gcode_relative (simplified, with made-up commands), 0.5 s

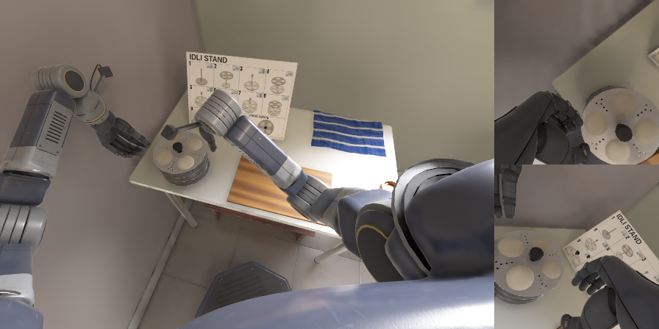R 509 -44 218, 1 0 -100, 100 8 1, 46, tips 15 16 124, 21 77 126, 4 77 125, -12 77 121, -28 80 109. L 570 149 204, -37 -62 -69, -42 -55 72, 26, tips 15 -26 124, 21 -67 125, 4 -67 126, -12 -68 121, -28 -70 109. Base. Camera 100 -23 710, 50 -17 -85, -32 -95 0

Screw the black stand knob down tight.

T1 G91 G1 X-1.8 Y-3.1 Z0.2
T2 G91 G1 X-0.1 Y-0.8 Z0.2 A0.0 B0.0 C0.0 S26.8
